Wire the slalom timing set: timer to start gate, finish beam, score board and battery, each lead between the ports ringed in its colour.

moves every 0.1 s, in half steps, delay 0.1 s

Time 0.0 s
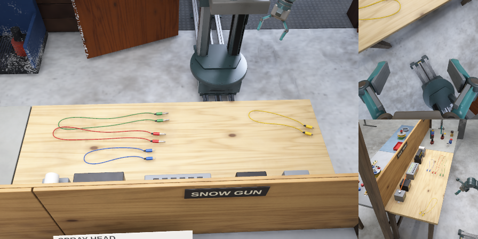C553 R607757561469589467411486543096e619717601

hold
B503500500
B512500500
B524500500
B536500500
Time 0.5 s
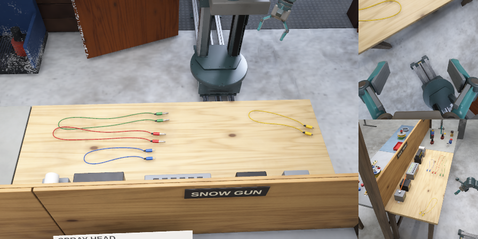C553 R607756560469589466411486543096e619717600

B546500499
B555500499
B562499500
B567499500
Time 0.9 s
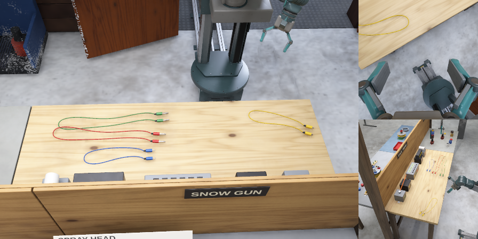C553 R608756541469589466411486543096e620717582

B569500499
B569501499
B566500500
B562499500
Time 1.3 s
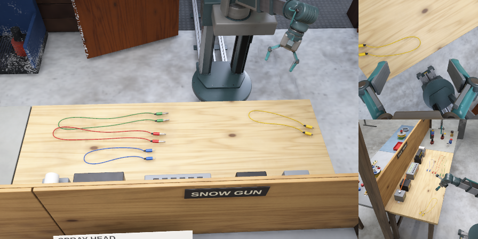C553 R609757509469589467411486543096e621717554

B555500500
B547500499
B537500499
B524500500
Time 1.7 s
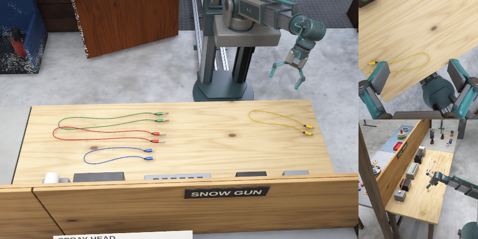C553 R610757487469589467411485544096e621717530

hold
hold
hold
hold
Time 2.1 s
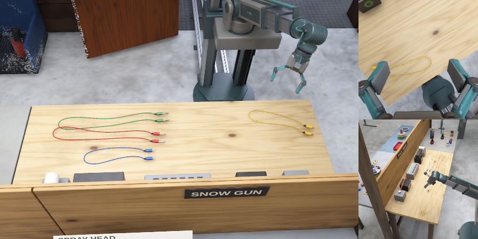C553 R610756484469589467411486544096e622717524

hold
hold
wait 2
R500496500
R500486500e500486500
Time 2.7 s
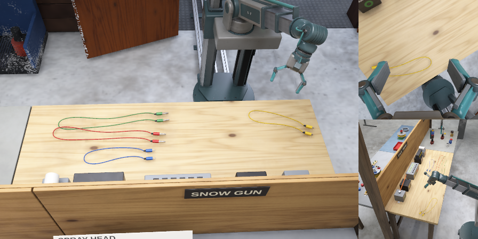C553 R610757483469589467411486544096e622717524

R500472500e500472500
R500456500e500456500
R500442500e500442500
R500432500e502434499
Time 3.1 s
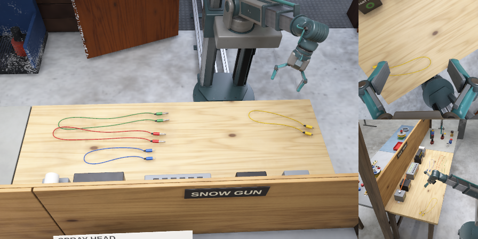C553 R610753483469589467411486544096e622713524

R500436500e500436500
R500442500e500442500
R500446500e500446500
R500446500e500446500
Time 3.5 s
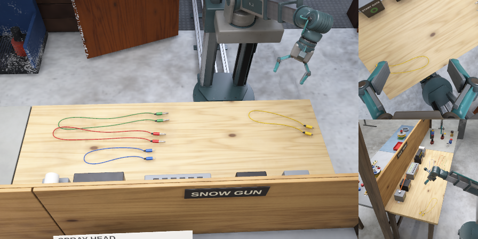C553 R610742483469589467411486544096e622702524

R500446500e500446500
R500448500e500448500
R500450500e500450500
R500450500e500450500
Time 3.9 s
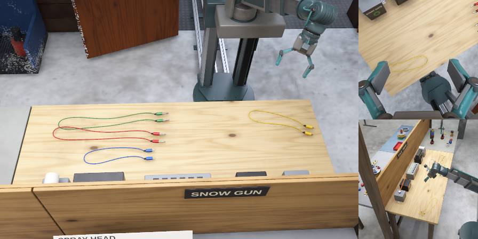C553 R610733483469589467411486544096e622694524

R500448500e500448500
R500446500e500446500
R500452500e500450500
R500464500e499460503
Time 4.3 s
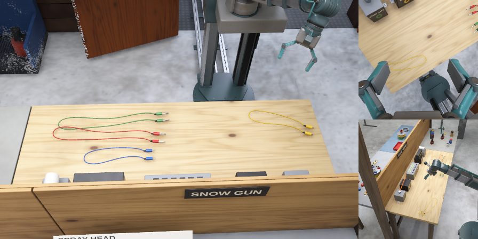C553 R610726483469589467411486544096e622685524

R500480500
hold
hold
hold
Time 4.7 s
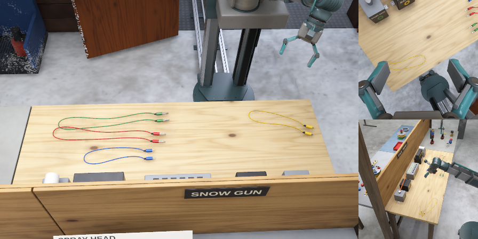C553 R610720483469589467411486544096e622680524

R503502501498506494460
R504510501496514489460
R507520502491522482460
R510526503490530478460
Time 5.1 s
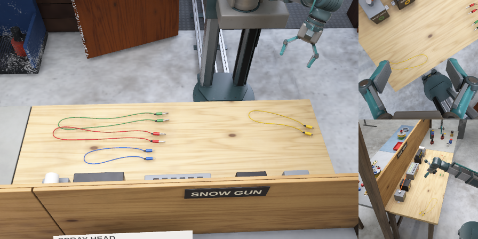C553 R610721483470590467412488546093e621680524

R512532504487534475460
R514532503486538473460
R515534505485538471500
R514534503487540471500
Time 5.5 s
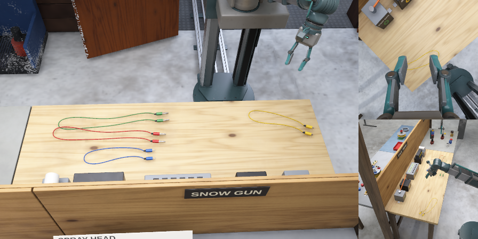C553 R612726484477591465423505564032e620684526

R513534506489540470500
R512532504489540470500
R512532504491540469500
R514532503491538469500
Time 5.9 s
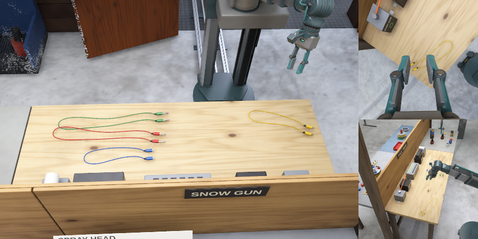C553 R614731485484592464439520577029e618689528

R514532503494538470500
R514532503494540470500
R512532504495540470500
R513532506495540470500
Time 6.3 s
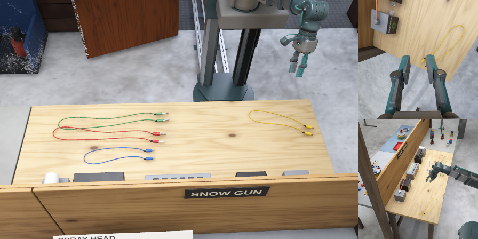C553 R616736485491592462462532587029e616693529

R513534506497540469500
R512532504498540471500
R512532504498540471500
R512530504500540470500
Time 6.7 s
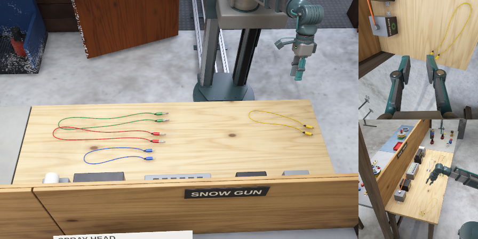C553 R619742486499592462493538592029e615698531

R512532504500540470500
R512532504502540470500
R512532504502540470500
R512530504504540471500
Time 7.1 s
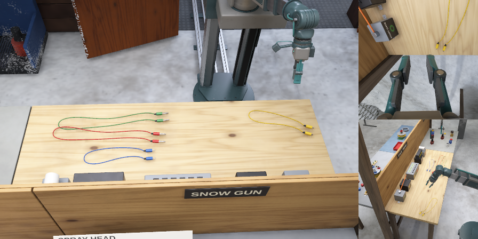C553 R621748487506592461520537591029e613702532

R512530504504540471500
R514530503504540471500
R514530503504540471500
R512530504506540470500
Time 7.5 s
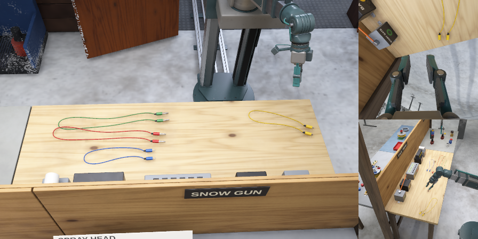C553 R623752487512591461543530585029e611707533

R512530504508540469500
R512530504509540471500
R512530504509540471500
R512530504509540471500
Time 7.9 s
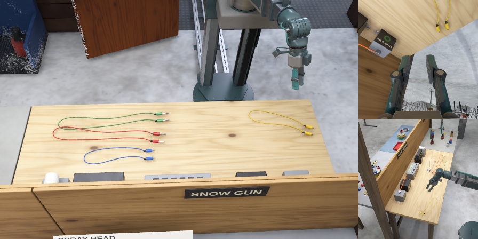C553 R625757488518590461566518573029e610712534

R510530505509540471500
R510530505511540471500
R512530504511540473500
R512528504513540472500
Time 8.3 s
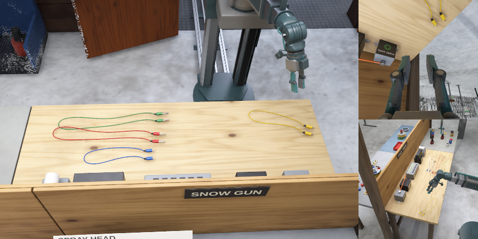C553 R627763489525589461584500554029e609717535

R512528504513540472500
R510528505513538472500
R512528504513538472500
R512528504514538474500
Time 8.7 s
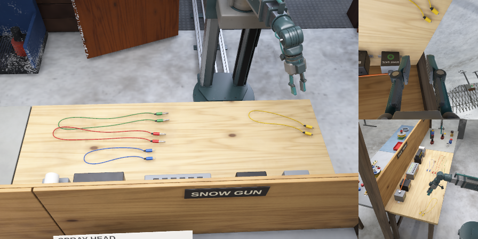C553 R629768489530587462593483533029e608721536

R512530504516540473500
R510528505516540473500
R510528503518538472500
R510528505518538472500
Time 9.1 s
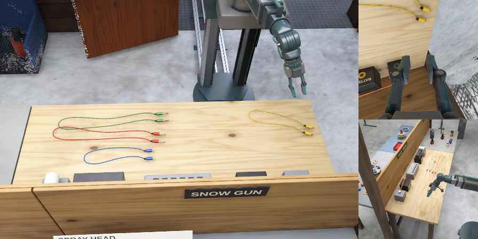C553 R631772490535586462594466510029e607726536

R511528502518538472500
R512528504518538474500
R510528505518538474500
R510528505518538474500
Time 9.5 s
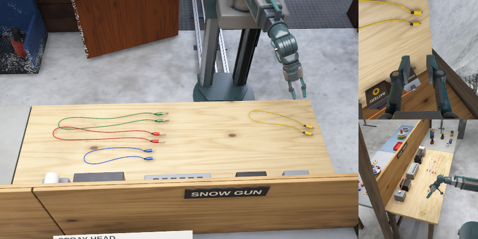C553 R633777491540584462587452486029e606731537

R510528505520538474500
R510528505520538474500
R511528502520538474500
R510528503520536474500
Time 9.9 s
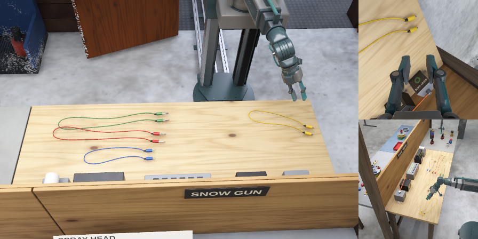C553 R634782491544582462573443462029e606735537

R510528503522536473500
R510526503523536475500
R512528504523536475500
R512528504523536475500
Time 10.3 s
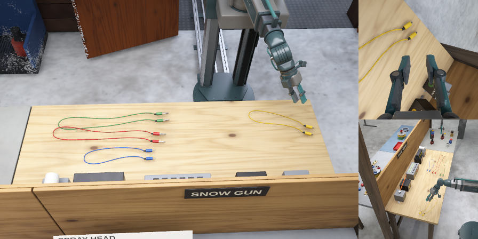C553 R636786492548579463556440444029e605740538

R512528504523536475500
R510528505523536475500
R510526503523536475500
R510526505525536474500
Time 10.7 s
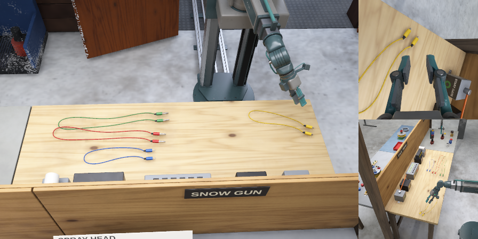C553 R638790492552577463534442426029e605745538

R510526505525536474500
R510526503525536476500
R510528503525536476500
R510528503525536476500
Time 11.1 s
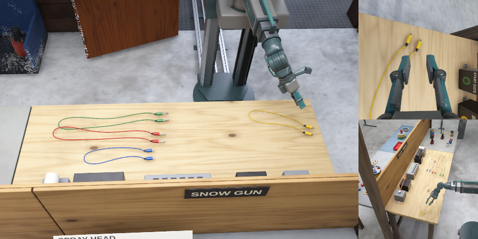C553 R640795493555574462506451413029e605750539

R511526502525536474500
R510526505525534476500
R510526505527534475500
R510528505527534475500
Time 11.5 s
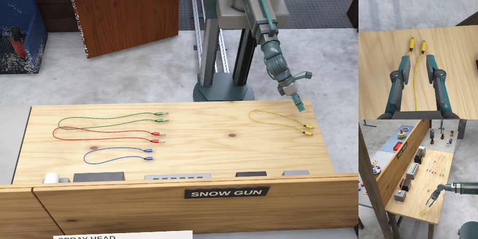C553 R641800494558572461482465408029e605754540

R510528503527534475500
R510526503527534475500
R510526503525534476500
R510524503523532477500
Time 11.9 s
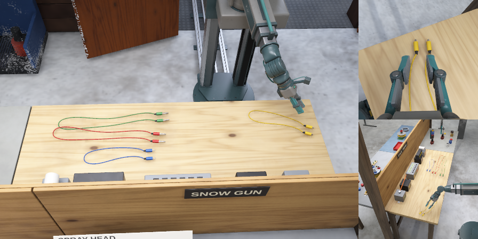C553 R643804494560570461460484410029e605759541

R507516502515522484500
hold
R500502500503504497500
R500500500
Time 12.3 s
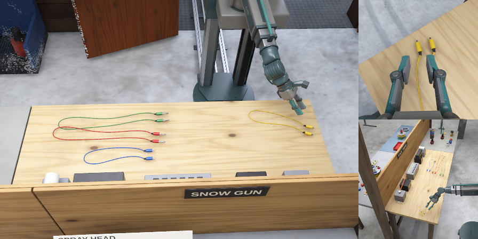C553 R644807495562568460449495414029e605763542

hold
hold
R501504502503504497500
R503508501506508494500
R503510501
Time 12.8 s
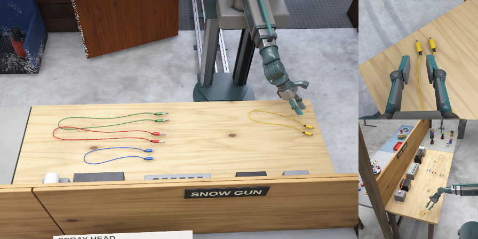C553 R644807495562567459448497415029e605763542

hold
R500502500502502499500
hold
hold
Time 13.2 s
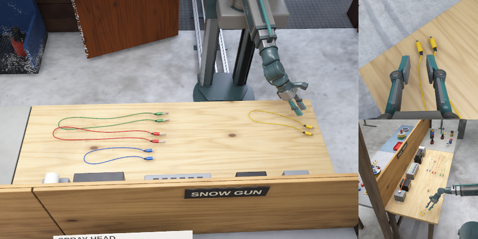C553 R644808495562567459445500416029e605764542

hold
R512512491500492500500
R525524480500484500500
R541538466500474500500
R549548459500470500500
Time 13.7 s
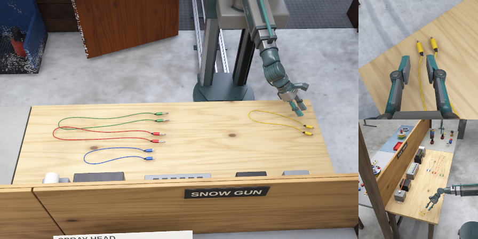C553 R646809494563567461448500415029e606765540

R549554459500468500500
R543558465500472500500
R530554477500480500500
R517548488
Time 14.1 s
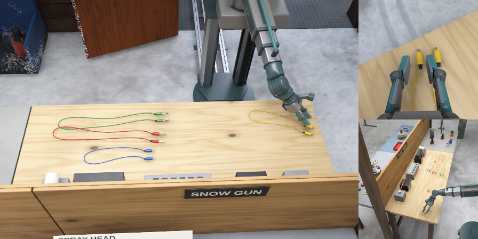C553 R654818487569567472463500407029e610773527

R507532495
hold
hold
hold
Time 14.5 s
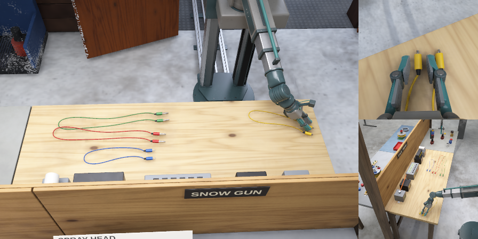C553 R656824486570567476467500405029e612778523

R500500500500500500471
hold
hold
hold
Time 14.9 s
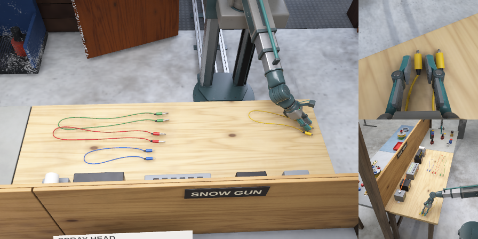C553 R656824486570567476467500405021e612778523

hold
hold
hold
hold
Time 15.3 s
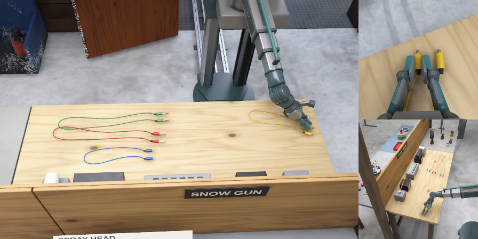C553 R656824486570567476467500405013e612778523

R495478498
R488456491500504500500
R463440473502516499500
R439438454504530499500
R416448437504542499500
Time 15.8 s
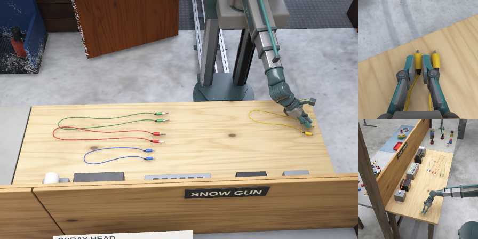C553 R654819484569567474465500406013e610774523

R403458426504548499500
R396468425503550497500
R394472423503550497500
R396476423501550497500
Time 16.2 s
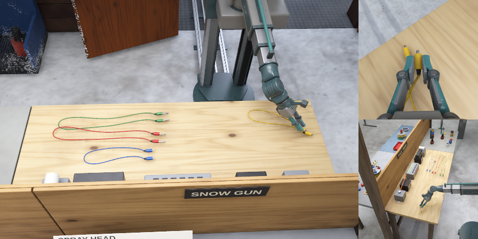C553 R639811473562567460443503418013e602767520

R396480423502552499500
R396486423501552497500
R394488425501552497500
R394492425501550497500
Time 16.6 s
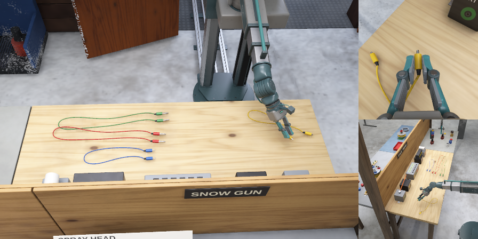C553 R622808461549567445422505437013e593764517

R394496425501550497500
R396500425501550497500
R396504425501550496500
R397508427501550496500
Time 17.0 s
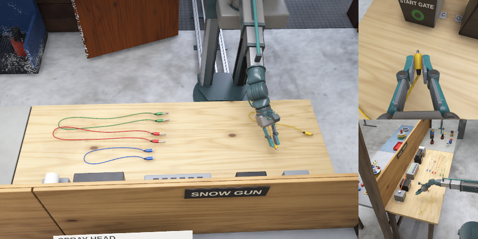C553 R606807450535567435409507459013e586764511

R401510432501548496500
R418510443501540497500
R438508457501530497500
R463506475500518500500
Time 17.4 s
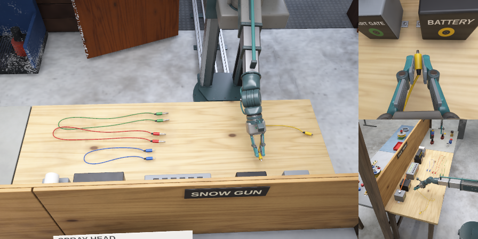C553 R588808437516567427401510487013e581765503

hold
R495502498
hold
hold
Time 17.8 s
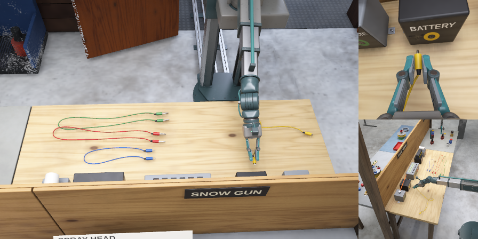C553 R583809434510567426401510495013e580766500

R490512489
R477524477500502500500
R466536463
R462538459
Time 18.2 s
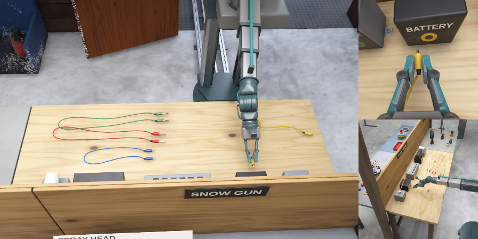C553 R581811431510567426401510496013e578768499

R471528460
R483518464
R494508470
R499502475
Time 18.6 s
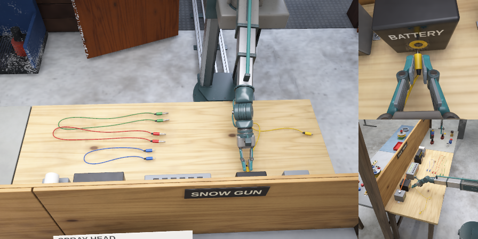C553 R577816426510567426401510496013e574772492

R501500474
R501500472
R502500470
R501500468
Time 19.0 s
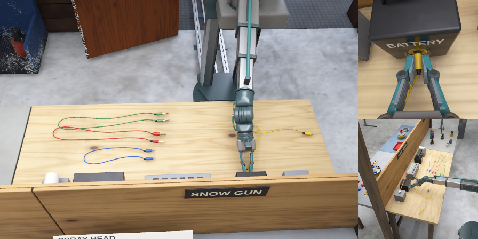C553 R577816422510567426401510496013e574772488

R502500470
R501500478
R500500487496502499500
R499500496
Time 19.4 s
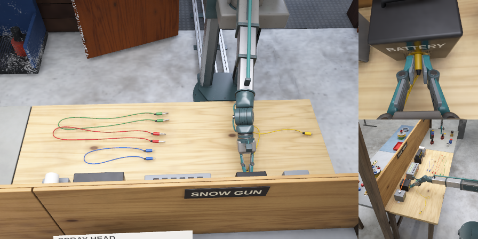C553 R577816420510568428401510496013e574772485

R499500498
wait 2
R500498500
R501498502
hold
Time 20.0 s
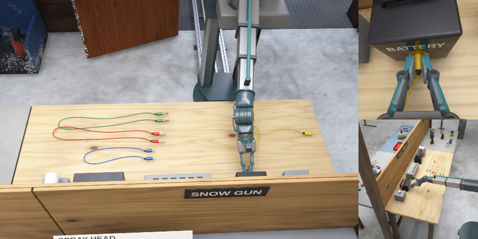C553 R577816420510567427401510497013e574772486

hold
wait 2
R500500500500500500515
hold
hold
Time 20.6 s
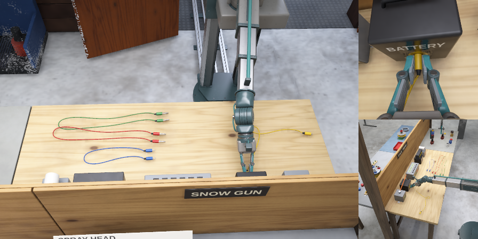C553 R577816420509567426401510497013e574773486

R500500500
hold
hold
R497484510
R498468524500498500500
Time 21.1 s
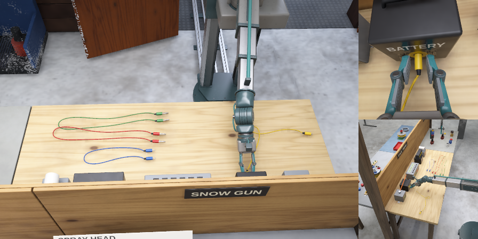C553 R577816420509567426401510497028e574773486

R509452548500492500500
R527448569499486503500
R550454591499476503500
R565462604499470503500
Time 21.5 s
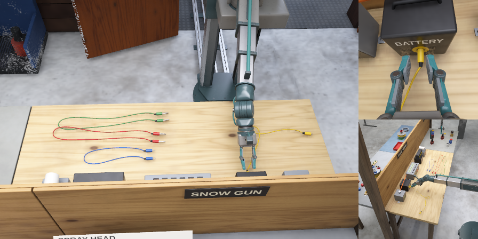C553 R578810426512567427401510493028e574767493

R576466611499464503500
R581472613499462503500
R587476611499460504500
R591482610499458504500
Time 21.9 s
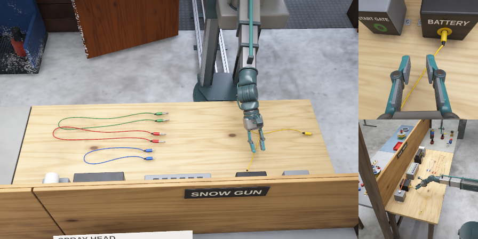C553 R588804442522567429403508478028e578762509

R596488606499456504500
R597494605497454503500
R602502599497452503500
R604508594497452503500
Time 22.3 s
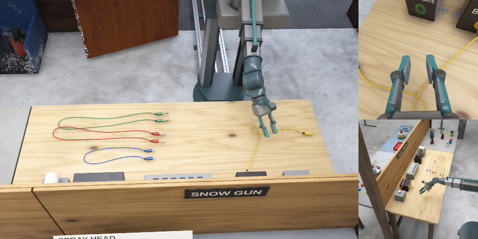C553 R603801460536567435410505456028e585759523

R604518584497452503500
R606526575497452503500
R604534565496452501500
R598536554498454501500
